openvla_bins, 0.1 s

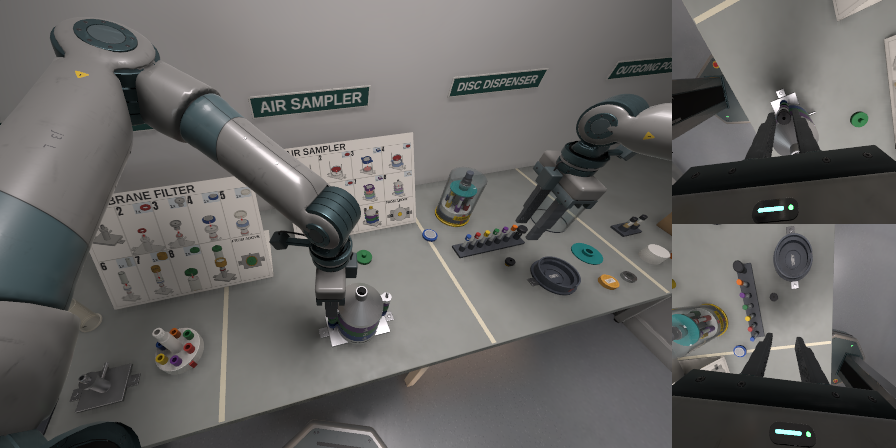R 454 6 626, 0 69 73, -2 73 -69, 42. L -9 168 565, 0 69 73, 0 -73 69, 31. Base. Camera 676, 0 -69 -73

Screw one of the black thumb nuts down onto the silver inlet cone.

128 128 128 128 128 128 84 128 128 128 128 99 97 63 128 128 128
